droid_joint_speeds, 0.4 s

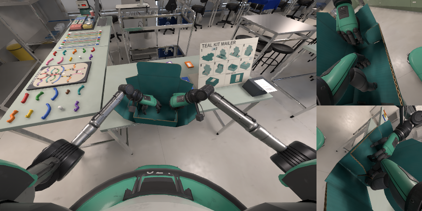R joints 28 41 -42 106 58 -60 -52, 458 -105 831, 31 -10 -94, 10 99 -7, 0, tips 15 40 124, 22 52 125, 2 50 124, -13 49 121, -29 48 109. L joints 28 20 -34 88 59 -74 -49, 450 41 798, -4 -2 -100, -19 98 -1, 62, tips 14 -9 125, 21 -85 125, 4 -86 125, -13 -86 122, -28 -88 109. Torso joints 298. Base. Head 0 50. Camera 104 0 1344, 59 0 -81, 0 -100 0

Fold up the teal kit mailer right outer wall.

[-0.01, -0.01, -0.01, -0.02, 0.00, 0.02, -0.02, 1.00, -0.004, -0.001, 0.000, 0.000, 0.000, 0.000, 0.000, 0.000, 0.000, 0.000, 0.000, 0.000, 0.003, -0.001, 0.001, 0.00, 0.00, 0.00, 0.00, 0.00, 0.00, 0.00, 0.34, 0.001, 0.000, -0.003, 0.000, 0.000, 0.000, 0.000, 0.000, 0.000, 0.000, 0.000, 0.000, 0.000, 0.000, 0.000, 0.000, 0.000, 0.000, 0.000, 0.00, 0.00]
